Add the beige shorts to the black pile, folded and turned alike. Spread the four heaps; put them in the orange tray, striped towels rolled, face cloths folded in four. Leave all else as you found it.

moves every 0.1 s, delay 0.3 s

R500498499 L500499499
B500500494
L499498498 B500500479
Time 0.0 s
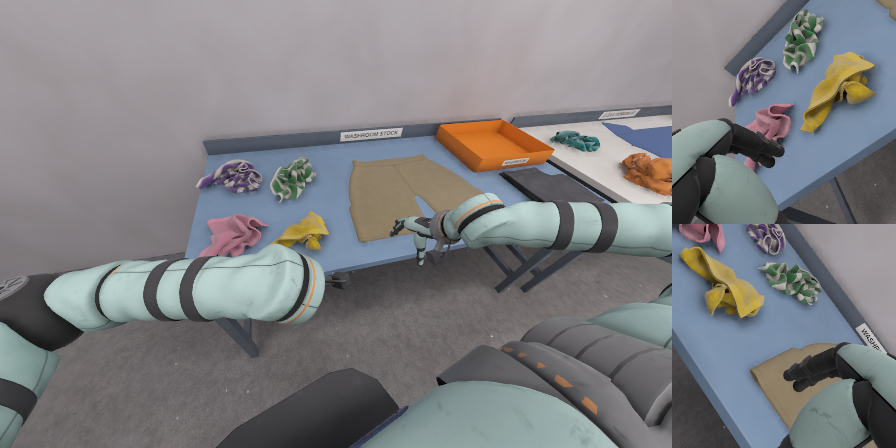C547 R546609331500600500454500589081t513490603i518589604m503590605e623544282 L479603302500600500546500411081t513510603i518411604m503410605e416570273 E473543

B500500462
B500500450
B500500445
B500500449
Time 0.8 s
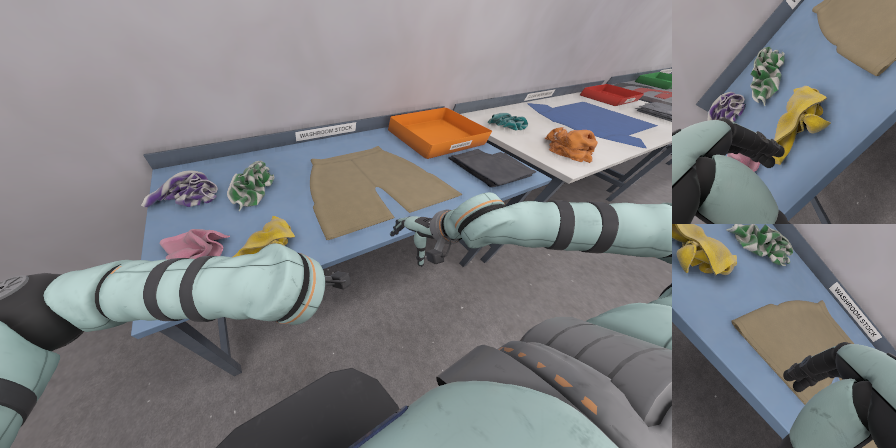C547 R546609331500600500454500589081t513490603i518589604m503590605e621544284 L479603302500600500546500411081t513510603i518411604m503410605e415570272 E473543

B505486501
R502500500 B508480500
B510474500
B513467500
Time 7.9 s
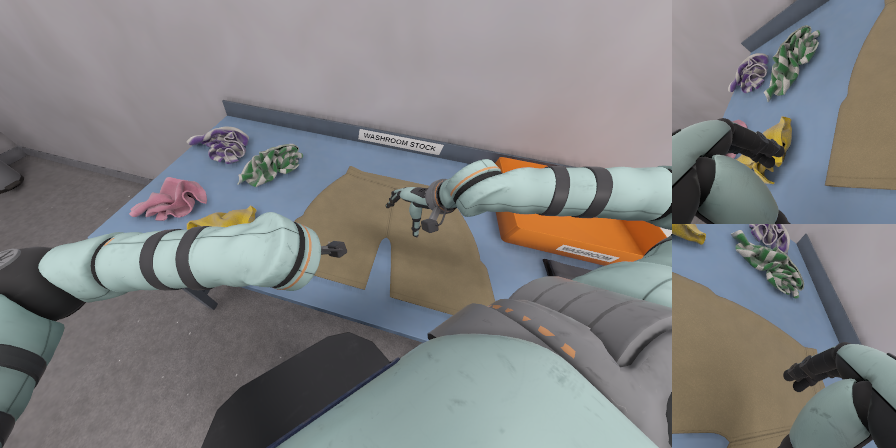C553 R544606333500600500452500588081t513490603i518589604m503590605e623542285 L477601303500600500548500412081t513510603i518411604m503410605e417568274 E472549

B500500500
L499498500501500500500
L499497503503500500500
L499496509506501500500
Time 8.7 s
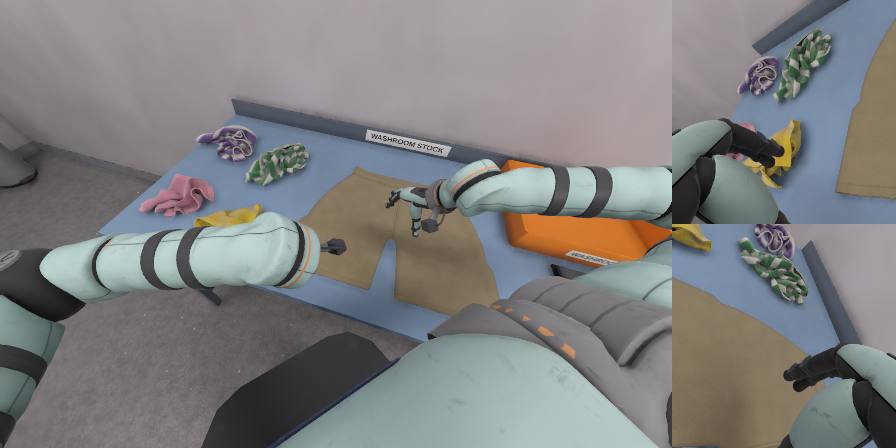C553 R544607333500600500452500588081t513490603i518589604m503590605e621542286 L477600307500600506547506412081t513510603i518411604m503410605e415569273 E471549

L505479534524507499500e496502498
L508475534526510499500e496502497
L512473531528513498500e495503497
L517470527529516498500e494503497
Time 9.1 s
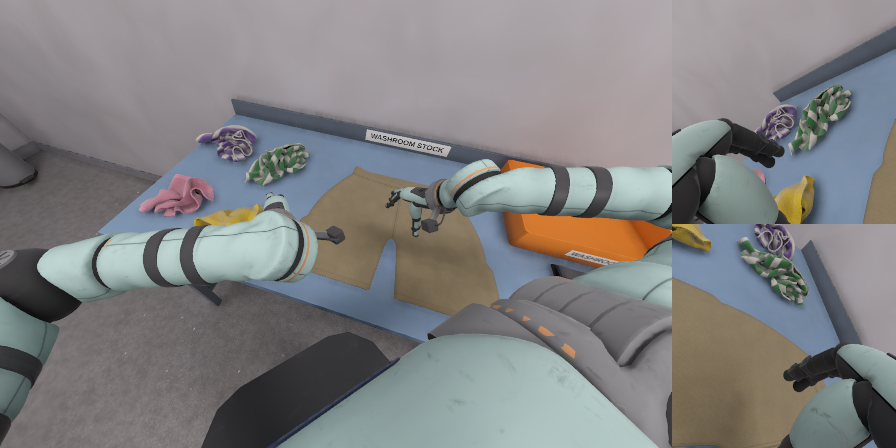C553 R543607333500600500452500588081t513490603i518589604m503590605e621542286 L478594321502594534541530414081t513510603i518411604m503410605e414568272 E471549

L521470522529519499500e495504496
L526472514528523500500e494503496
L531477505525526501500e494502496
L534485496522530503500e494504495
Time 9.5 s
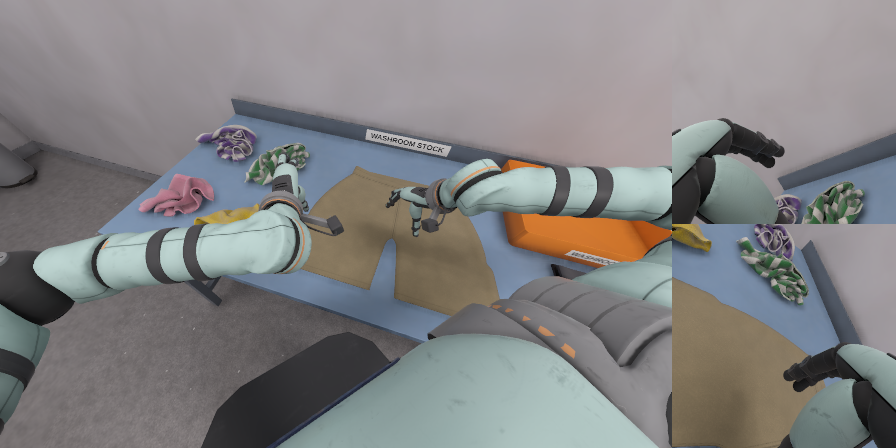C553 R544606333500600500452500588081t513490603i518589604m503590605e621542286 L485581336514573567525563427081t513510603i518411604m503410605e412568271 E471549

L535494488518533506500
L533506481513534509500
L528514477509534512500
L519518478504532514500
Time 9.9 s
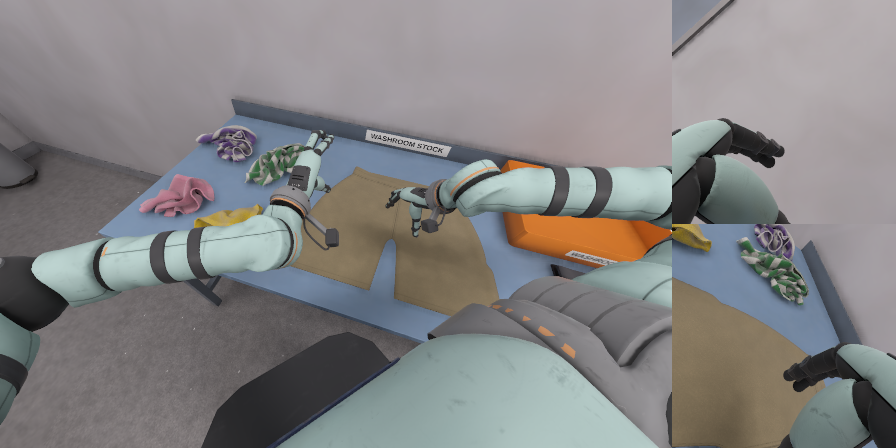C553 R544607333500600500452500588081t513490603i518589604m503590605e621542286 L500573338542548577496586449081t513510603i518411604m503410605e410569270 E471549

L508519482498529515500e491494497
L497519487494525516500e491491498
L487521491491520519500e491491497
L478524495488515522500e492492497
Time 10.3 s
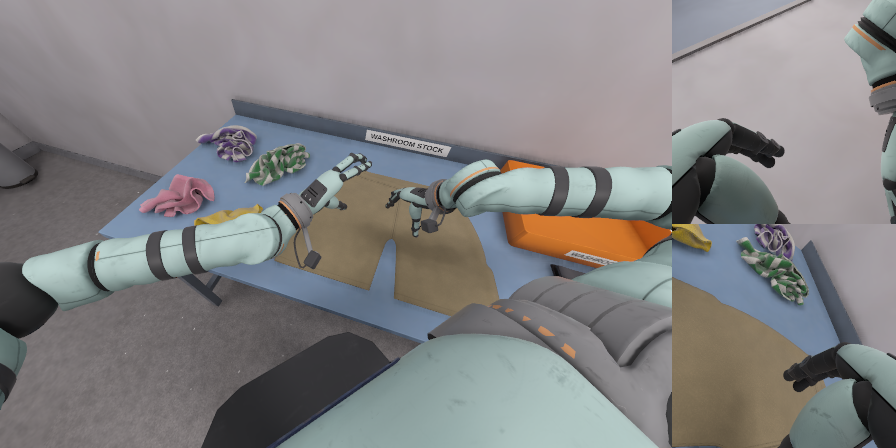C553 R544607333500600500452500588081t513490603i518589604m503590605e621542286 L512580329566552555459586468081t513510603i518411604m503410605e407569268 E471549

L471525498487510523500e493493497
L465524501487505524500e494492497
L461522503487502524500e495491498
L459520503488499523500e496492499
